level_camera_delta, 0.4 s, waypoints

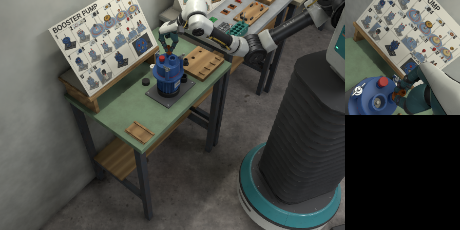R -20 889 1085, -1 100 -1, -92 0 40, 4, tips 16 34 124, 24 51 126, 6 55 125, -10 43 56, -22 42 51. Base. Camera 1898, 0 77 63, 100 0 0

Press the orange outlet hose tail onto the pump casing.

R500502502500500500496t502512496i497492497m500495498r501499500l501500500 B500500500
